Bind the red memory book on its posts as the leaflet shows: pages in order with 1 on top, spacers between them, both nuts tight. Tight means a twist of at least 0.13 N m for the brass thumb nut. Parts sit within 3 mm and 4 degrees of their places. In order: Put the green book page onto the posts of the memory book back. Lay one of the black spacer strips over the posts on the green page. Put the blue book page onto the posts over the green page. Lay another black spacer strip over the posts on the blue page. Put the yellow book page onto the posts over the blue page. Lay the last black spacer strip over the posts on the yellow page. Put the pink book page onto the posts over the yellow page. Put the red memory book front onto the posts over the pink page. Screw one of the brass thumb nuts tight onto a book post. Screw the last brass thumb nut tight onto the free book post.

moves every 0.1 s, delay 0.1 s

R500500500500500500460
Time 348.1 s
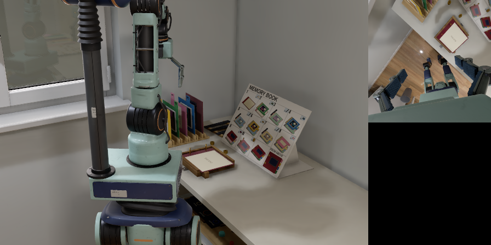C522 R475645719500600501600500491138e469552634

R500501502500503500460
R500502505500507500460
R500503510500514500460
R499505516500521500460
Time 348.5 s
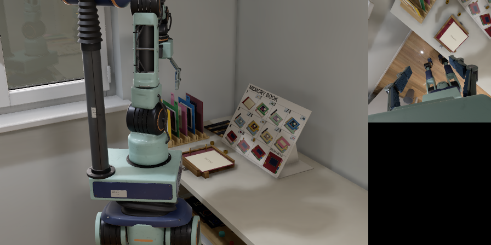C522 R475646720500600501599500483107e470552635

R499506519501526500460
R500506520501528500460
R500506520501528500460
R499507521501528500470
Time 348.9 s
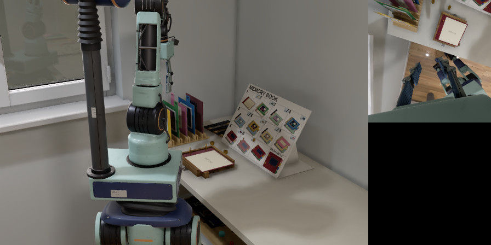C522 R474648729500600501584501446048e472553642

R499507520501528500500
R499506520501529500500
R500506520501528500500
R500506521501528500500
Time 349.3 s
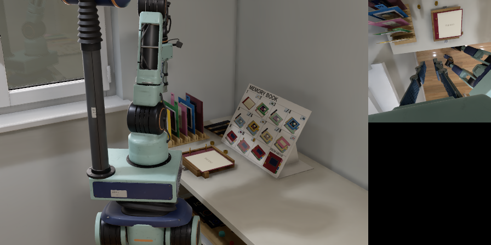C522 R474651738501600502554501416026e473556651

R499506521501528500500
R499507520501528500500
R499507520501528500500
R500506520501528500500
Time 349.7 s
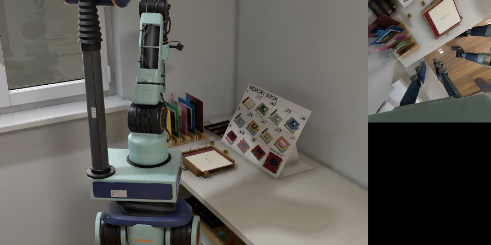C522 R474654747501600502513502401026e473559660

R499506520501528500500
R499507520501529500500
R499507520501529500500
R499506520501528500500
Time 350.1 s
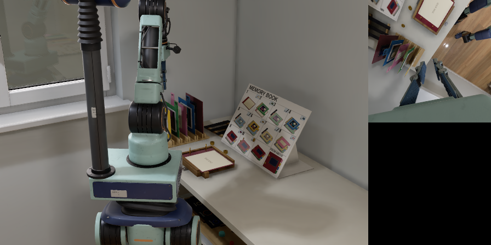C522 R473657756502600502470502405026e472563669

R500506520501528499500
R500507520501528499500
R499507520501528500500
R500506519501527500500
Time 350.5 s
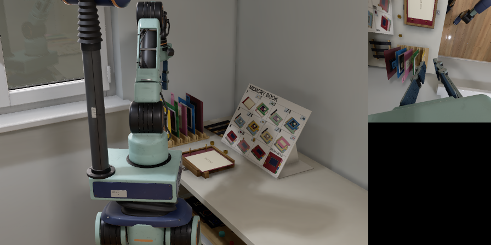C522 R473660765503600502432503426026e469569677

R500505516501522500500
R500503511500516500500
R499502506500508500500
R500501502501503500500
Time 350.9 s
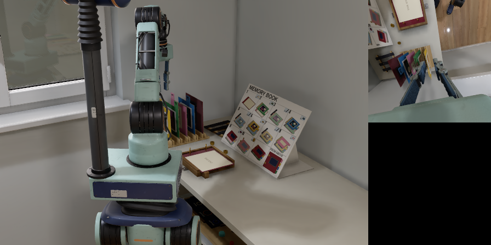C522 R473662771503600501414503450026e467574684

R500500500
hold
hold
R504502502e506502502
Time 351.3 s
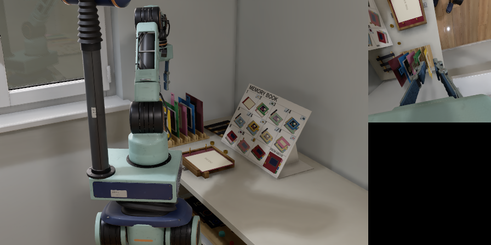C522 R473662771503600502413503451026e467575684

R511505505
R521510510
R529515515501500500500
R528520514
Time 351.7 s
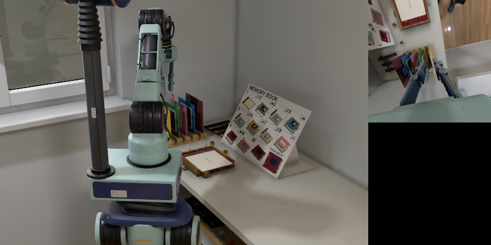C522 R480665774503600502413503451026e470577687

R519521509
R510522505
R505523503
R502522501
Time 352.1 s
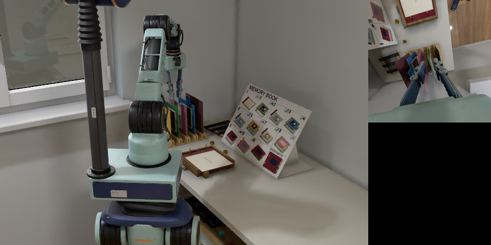C522 R487674778503600502413504451026e474583692

R501519501
R500512500
R500505500
hold
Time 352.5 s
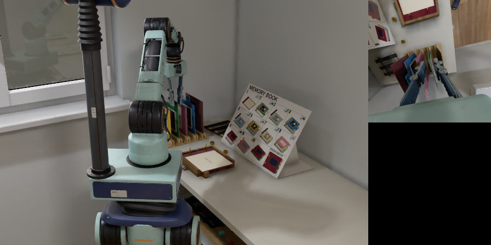C522 R488682778503600502413504451026e475585694

R500500500500500500474
hold
hold
hold
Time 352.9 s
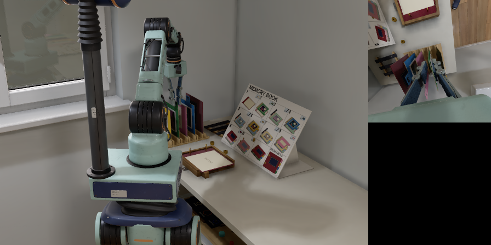C522 R488682779503600502413504451011e475585694

hold
hold
hold
hold
R500490500
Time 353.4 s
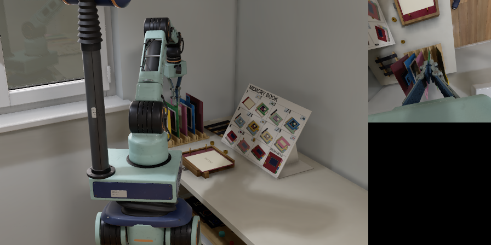C522 R488682779503600502413504451001e475585694

R500478499
R501461496501501501500
R505450490502502503500
R518458476504505510500
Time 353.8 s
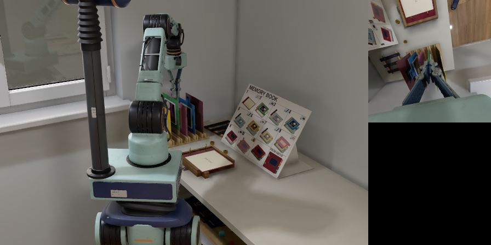C522 R488672778503600503413504451001e474582691

R531474462506508517500
R537484454507510521500
R536488452507512521500
R531494451507513522500
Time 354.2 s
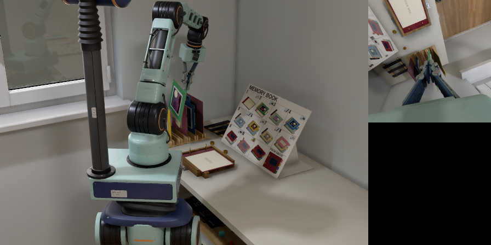C522 R501658760478597515408485463001e484568674

R527498450507515523500
R523503452506516523500
R517508456505516523500
R512513461504516523500
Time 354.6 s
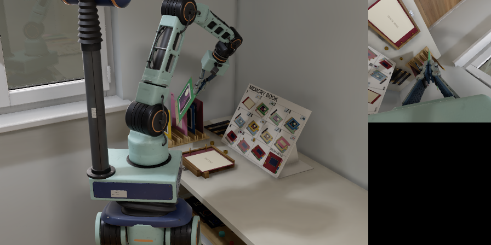C522 R513658739453582533412457481001e494562657

R509516463503516522500
R507518465503517522500e527507488
R506519466503517522500
R506521466503517522500
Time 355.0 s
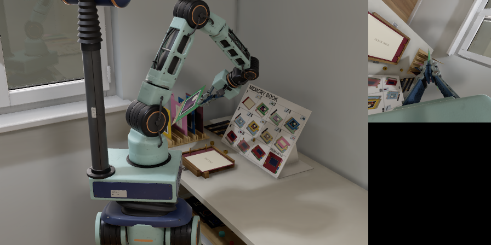C522 R516665723439560552429430499001e504563650

R506523466502517522500
R505523466502518522500
R504523466502518522500
R504524466502518522500
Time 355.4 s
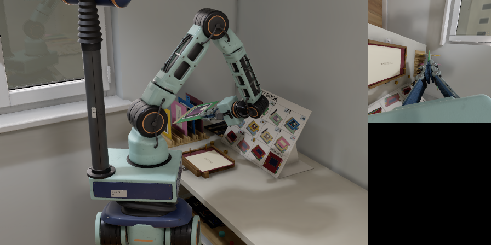C522 R519675707440537571458410511001e519571646

R504525468502517520500
R503527473502514516500
R502529481501510512500
R501528490500506507500
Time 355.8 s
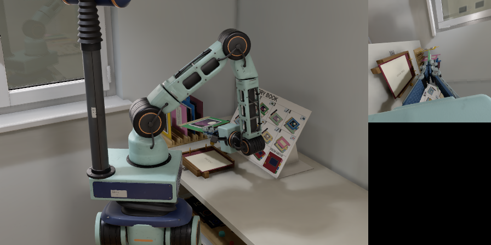C522 R520687694451518585488402514001e537586639

R500522497
R500512500
hold
hold
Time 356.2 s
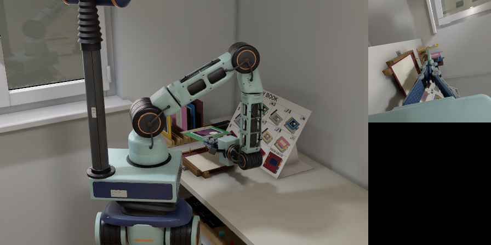C522 R521695693453516587493401514001e545597638

hold
R500507499501500500500
R501514498
R502521497
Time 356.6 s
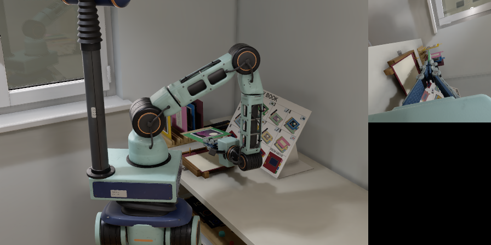C522 R520697692453516587492401514001e545598638

R502526496
R502528496
R502525497
R501520498500501500500
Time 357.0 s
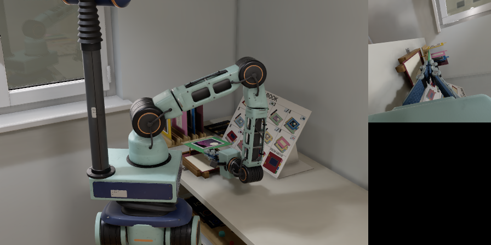C522 R521708691453515587493401513001e551609637

R501514499
R500510500
R500508500
R500504500
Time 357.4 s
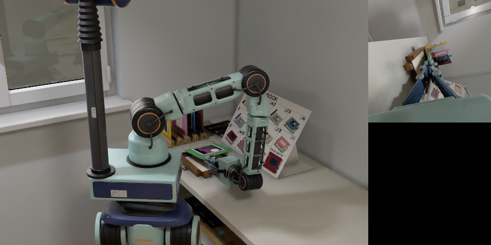C522 R522714690454515587493401513001e553616637

hold
hold
R500506499
R500513499501500501500
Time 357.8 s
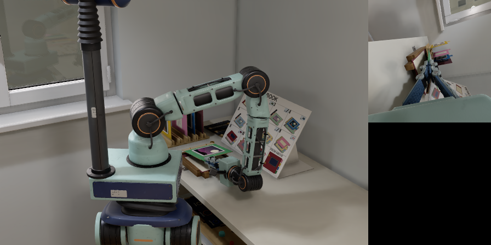C522 R522715690454515587493401513001e554617637

R501515499
R501513500501500500518
R500508500
hold
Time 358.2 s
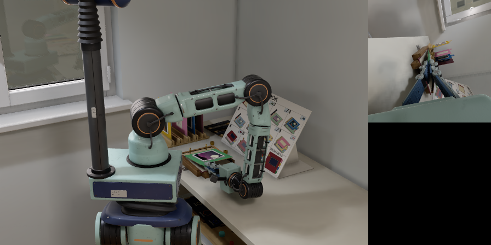C522 R522721690453513587494401512008e555624636

hold
hold
hold
R502500496
R504501492
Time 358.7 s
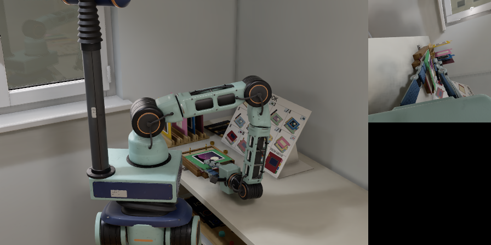C522 R522721690454513588493401512024e556624636

R504505493
R503509495
R504509492
R506503488
